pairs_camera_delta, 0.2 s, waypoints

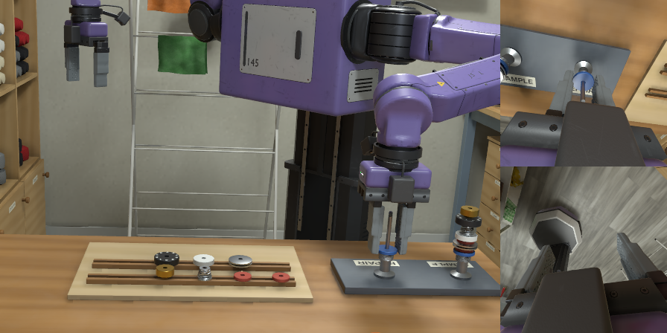R -359 -194 1488, -5 97 25, -73 -21 65, 94. L 206 116 1018, -5 97 25, -100 -3 -9, 31. Base. Camera 420, 5 -97 -25

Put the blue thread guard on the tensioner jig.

R: position x=+0 y=+0 z=+0 | L: position x=+0 y=-1 z=+0 grip=-31 | base forward=+0 left=+0 turn_left=+0.0
